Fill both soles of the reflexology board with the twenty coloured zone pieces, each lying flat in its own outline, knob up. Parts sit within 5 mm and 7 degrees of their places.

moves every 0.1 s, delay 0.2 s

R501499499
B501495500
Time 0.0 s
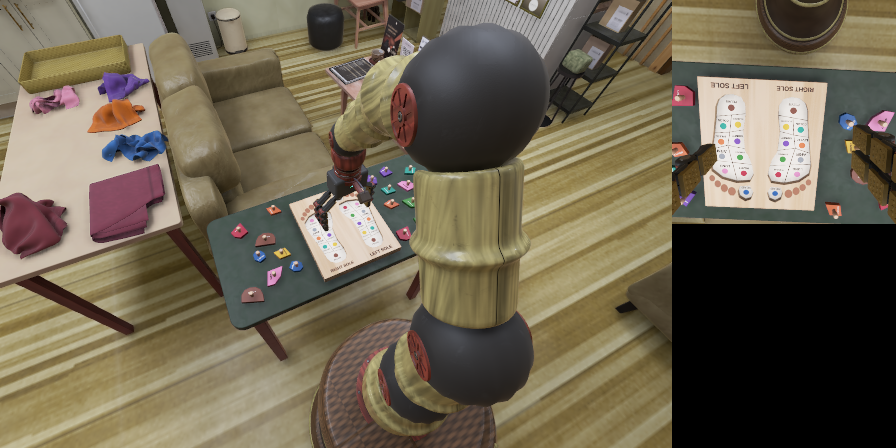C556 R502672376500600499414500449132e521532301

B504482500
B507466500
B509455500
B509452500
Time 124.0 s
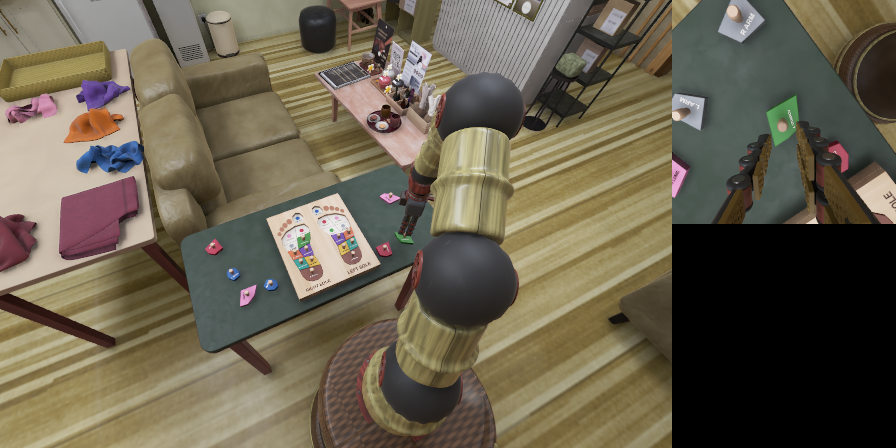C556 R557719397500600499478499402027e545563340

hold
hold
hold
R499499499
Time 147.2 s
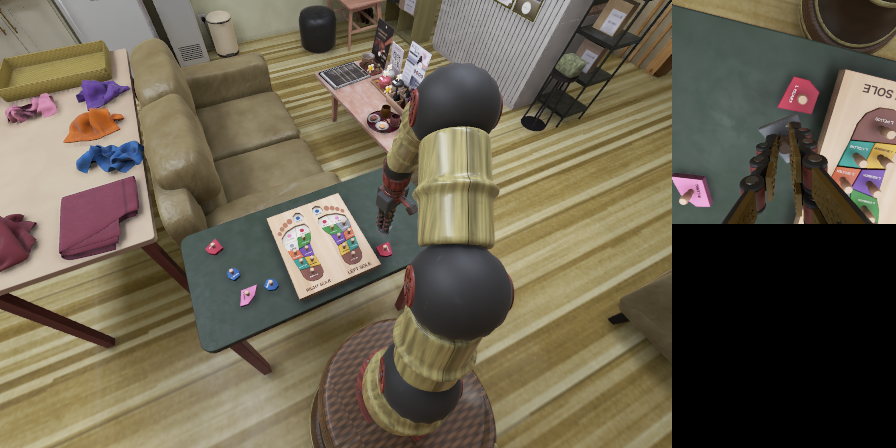C556 R532711394501600500428500430010e529556334

R449498493500486501500
R449499493500486501500
R448498493500487501500
R448498493500487501500
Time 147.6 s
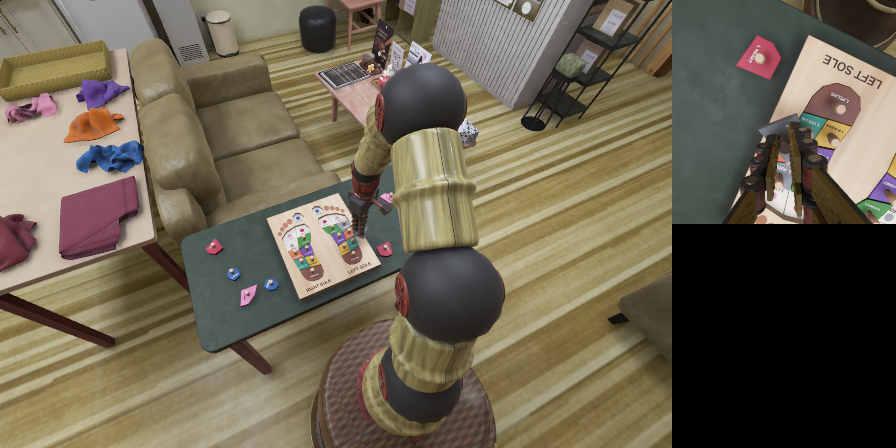C556 R511711392501600500443500418010e518556332

R448498494500486501500
R448498494500486501500
R448498494500487501500
R449499493500487501500
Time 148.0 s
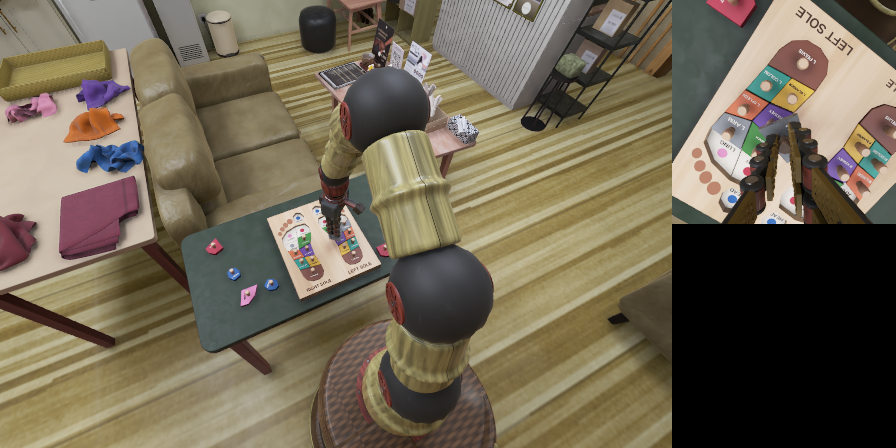C556 R489711389501600500460500408010e507556331

R450499494500487501500
R452500495500487501500
R459505495500489501500
R469509496500492501500
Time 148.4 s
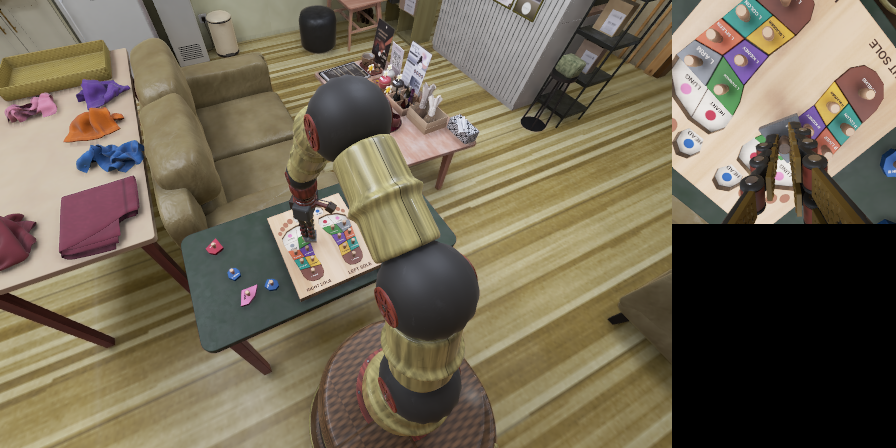C556 R468711387501600500478500402010e496559330

R482513498500495501500
R493514499
R500512499500499501500
R501507500
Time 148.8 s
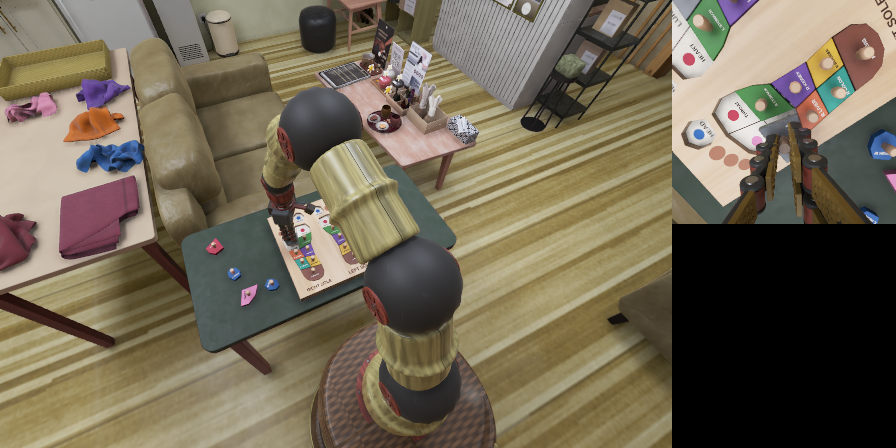C556 R457716385501600500489500401010e491564331

R501503500
hold
hold
hold
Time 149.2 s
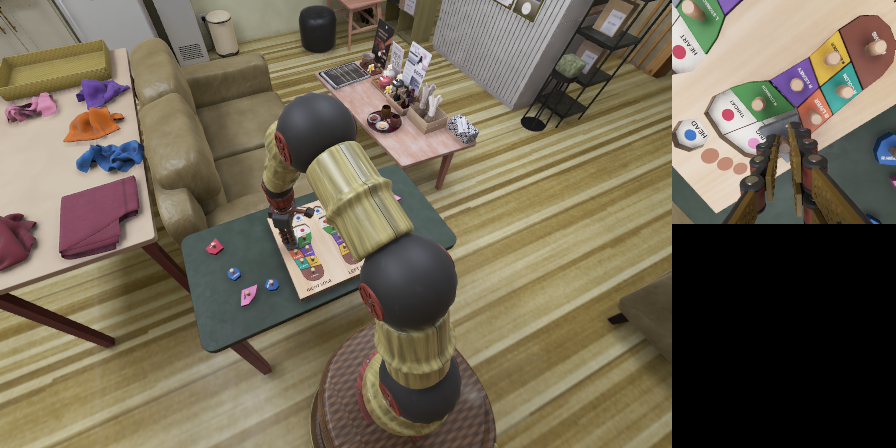C556 R456719385500600500489500401010e490565332

hold
hold
R503499500
R504499500
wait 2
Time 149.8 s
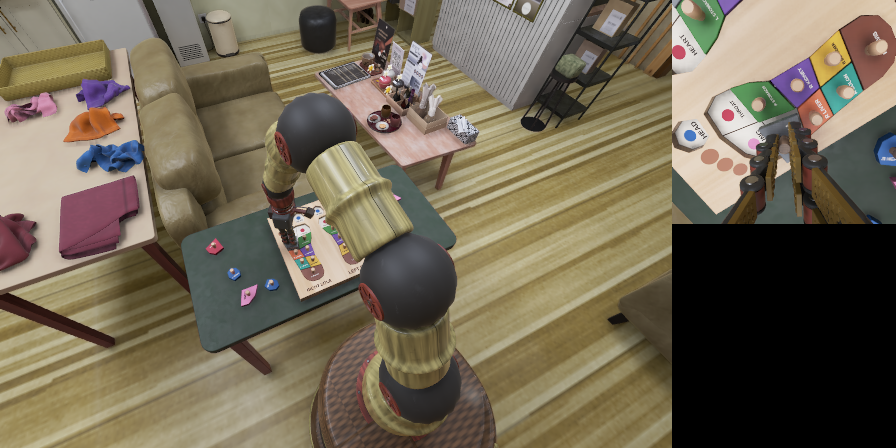C556 R457720385500600500489500401010e490565332

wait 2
R501500500
R501502500
R501503500
R501504499
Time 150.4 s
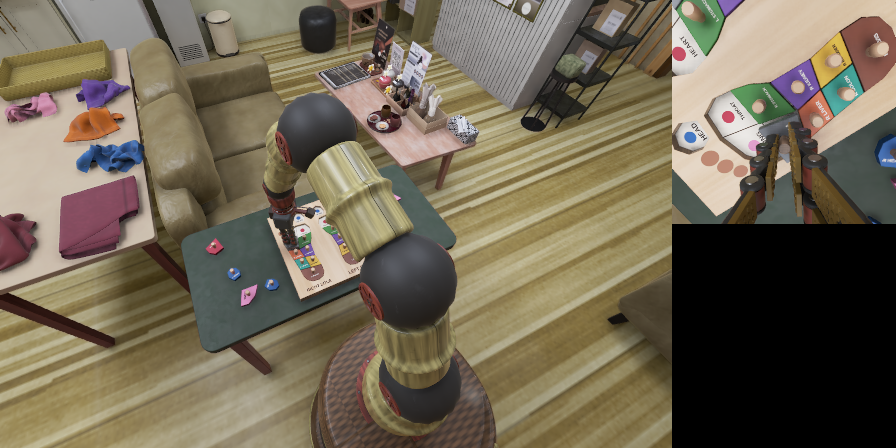C556 R457720385500600500489500401010e490566333

R501504499
R501503499
R501502499
R502502499
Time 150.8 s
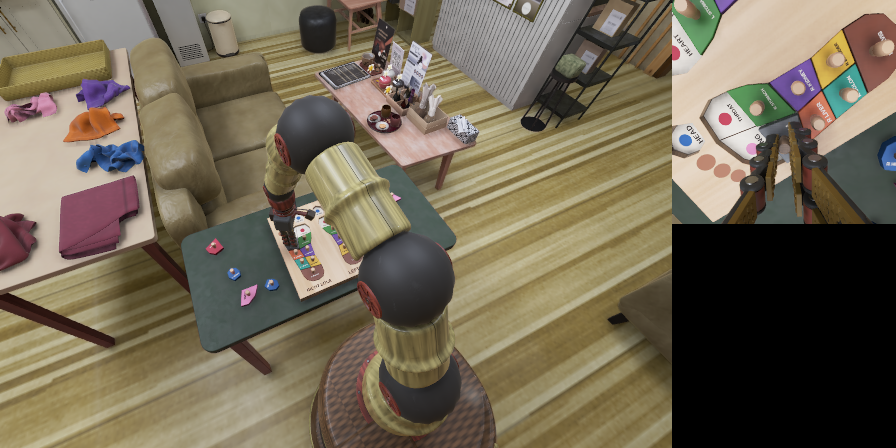C556 R457722385500600500489500401010e489567333

R502501499
R501500500500500500510
hold
hold
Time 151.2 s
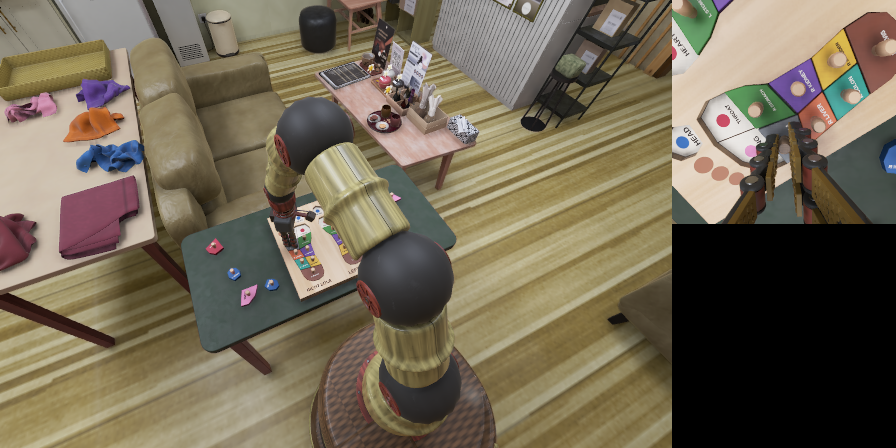C556 R457724385500600500489500401010e489568334

hold
hold
hold
hold
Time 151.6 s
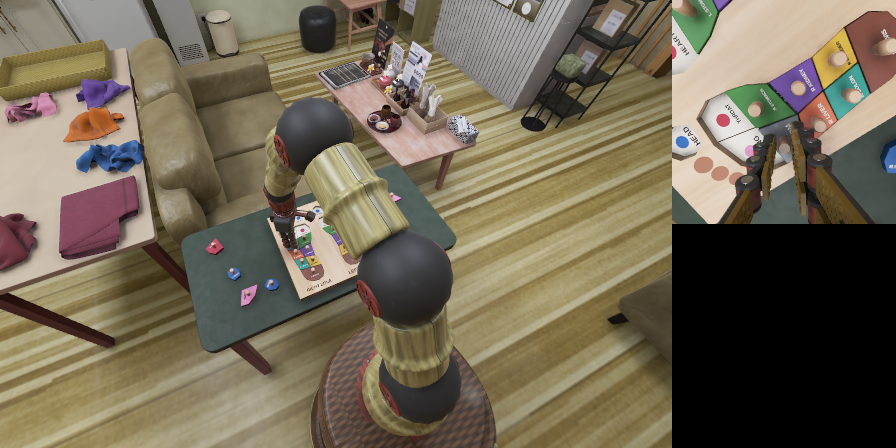C556 R457724385501600500489500401020e489568334

hold
R502492499
R502485499
R500479498500501500500
R498479496500503500507
R493485488500508500500
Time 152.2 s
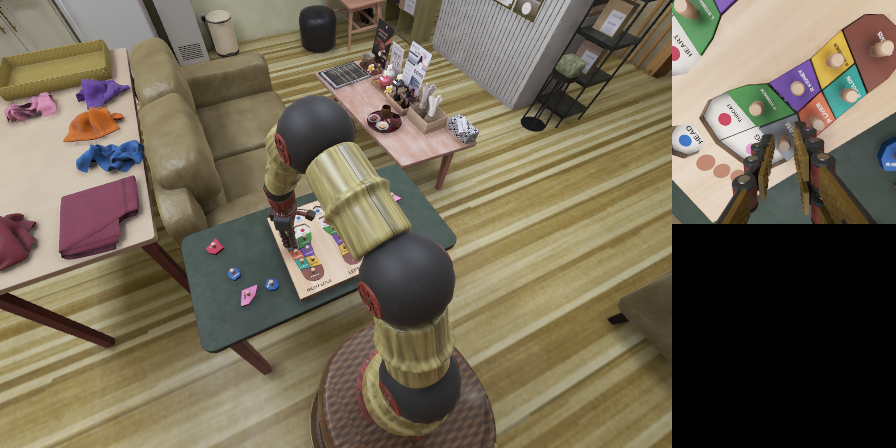C556 R457721385500600500489500401020e490566333

R486492480500513500500
R479497469500520500500
R473498461500526500500
R471498457500528500500
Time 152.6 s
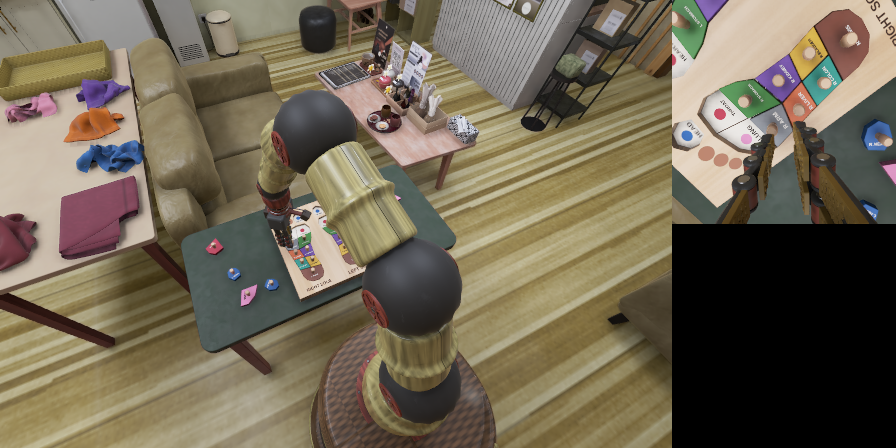C556 R453715379501600500475500403025e487561326

R470499456500529501500
R470498457500529501500
R471499457499529501500
R471500459499528501500
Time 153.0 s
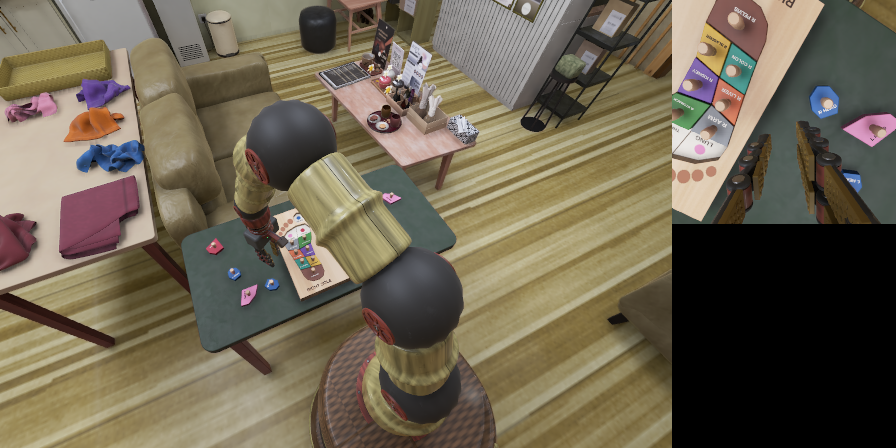C556 R442715364501600501443501418027e483559319

R473503461499527501500
R479506469499521501500
R486508478499515501500
R494506489499508501500
